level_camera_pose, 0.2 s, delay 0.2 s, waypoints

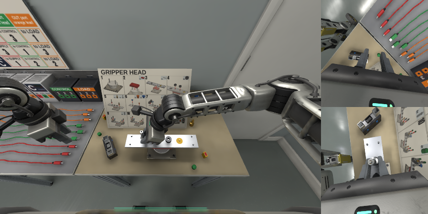R -68 412 194, -50 87 -3, -7 0 100, 21. L -350 371 183, 0 100 0, -54 0 84, 34. Base. Head 0 49. Camera 1360, 0 75 66, 100 0 0
R483603299450587497493500600021 L413593296500600500446500584034 B500500500 E500500

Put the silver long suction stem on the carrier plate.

R483603299450587497493500600000 L413593296500600500447500585034 E500496
